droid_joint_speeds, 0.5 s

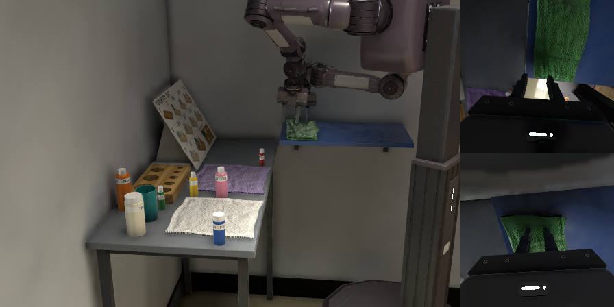R joints 14 -1 -16 84 11 -97 61, 516 -137 101, 2 -2 -100, -83 -56 0, 25. L joints 95 23 -122 105 -50 -12 113, 446 43 162, 18 -13 -98, -83 -56 -7, 40. Torso joints 869. Base. Camera -704 1630 688, 64 -70 -32, -74 -67 -2

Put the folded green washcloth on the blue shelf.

[-0.04, 0.15, -0.18, 0.17, 0.04, -0.02, 0.11, 0.66, 0.00, 0.00, 0.00, 0.00, 0.00, 0.00, 0.00, 0.63, 0.000, 0.000, 0.000, 0.000]
